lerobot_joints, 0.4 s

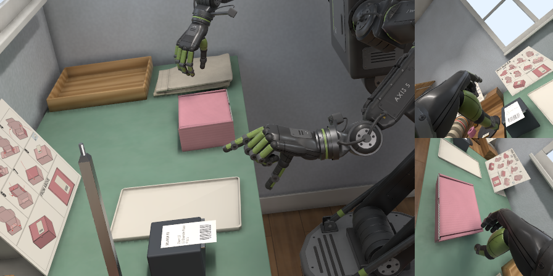R joints 88 50 -84 103 84 -58 1, 517 -149 932, 7 -7 -100, 62 79 -1, 43, tips 15 18 124, 21 76 125, 4 76 126, -12 77 122, -27 78 109. L joints 33 116 -75 97 75 44 27, 401 607 999, 78 0 -62, -62 3 -78, 72, tips 15 12 123, 15 -106 124, 6 -44 75, -10 -40 66, -22 -39 60. Torso joints 354. Base. Camera 416 1632 1598, 5 -89 -46, -99 1 -14
{"right_j1.pos": 88.1, "right_j2.pos": 50.1, "right_j3.pos": -84.1, "right_j4.pos": 103.3, "right_j5.pos": 83.8, "right_j6.pos": -58.2, "right_j7.pos": 0.8, "right_grip.pos": 44, "right_thumb_x.pos": 14.7, "right_thumb_y.pos": 18.0, "right_thumb_z.pos": 124.5, "right_index_x.pos": 20.7, "right_index_y.pos": 75.7, "right_index_z.pos": 125.1, "right_middle_x.pos": 3.8, "right_middle_y.pos": 75.7, "right_middle_z.pos": 125.7, "right_ring_x.pos": -12.4, "right_ring_y.pos": 76.6, "right_ring_z.pos": 121.6, "right_little_x.pos": -27.1, "right_little_y.pos": 78.2, "right_little_z.pos": 109.1, "left_j1.pos": 33.0, "left_j2.pos": 116.3, "left_j3.pos": -74.9, "left_j4.pos": 97.0, "left_j5.pos": 75.1, "left_j6.pos": 43.7, "left_j7.pos": 27.0, "left_grip.pos": 75, "left_thumb_x.pos": 15.1, "left_thumb_y.pos": 12.0, "left_thumb_z.pos": 122.8, "left_index_x.pos": 15.4, "left_index_y.pos": -105.9, "left_index_z.pos": 123.6, "left_middle_x.pos": 6.1, "left_middle_y.pos": -43.7, "left_middle_z.pos": 74.5, "left_ring_x.pos": -10.0, "left_ring_y.pos": -39.9, "left_ring_z.pos": 66.3, "left_little_x.pos": -21.6, "left_little_y.pos": -39.4, "left_little_z.pos": 59.9, "t1.pos": 353.6, "forward.pos": 0.0, "left.pos": 0.0, "turn_left.pos": 0.0}

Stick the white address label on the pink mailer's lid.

{"right_j1.pos": 88.1, "right_j2.pos": 50.1, "right_j3.pos": -84.1, "right_j4.pos": 103.3, "right_j5.pos": 83.8, "right_j6.pos": -58.2, "right_j7.pos": 0.9, "right_grip.pos": 45, "right_thumb_x.pos": 14.8, "right_thumb_y.pos": 17.8, "right_thumb_z.pos": 124.5, "right_index_x.pos": 20.7, "right_index_y.pos": 75.7, "right_index_z.pos": 125.5, "right_middle_x.pos": 3.8, "right_middle_y.pos": 76.5, "right_middle_z.pos": 125.7, "right_ring_x.pos": -12.4, "right_ring_y.pos": 76.5, "right_ring_z.pos": 121.5, "right_little_x.pos": -27.4, "right_little_y.pos": 78.8, "right_little_z.pos": 108.9, "left_j1.pos": 34.8, "left_j2.pos": 102.1, "left_j3.pos": -84.1, "left_j4.pos": 89.3, "left_j5.pos": 81.4, "left_j6.pos": 53.1, "left_j7.pos": 14.7, "left_grip.pos": 44, "left_thumb_x.pos": 15.2, "left_thumb_y.pos": -10.0, "left_thumb_z.pos": 124.7, "left_index_x.pos": 15.5, "left_index_y.pos": -84.9, "left_index_z.pos": 125.7, "left_middle_x.pos": 6.2, "left_middle_y.pos": -43.7, "left_middle_z.pos": 75.2, "left_ring_x.pos": -10.1, "left_ring_y.pos": -40.2, "left_ring_z.pos": 67.0, "left_little_x.pos": -21.3, "left_little_y.pos": -39.0, "left_little_z.pos": 59.4, "t1.pos": 353.6, "forward.pos": 0.0, "left.pos": 0.0, "turn_left.pos": 0.0}
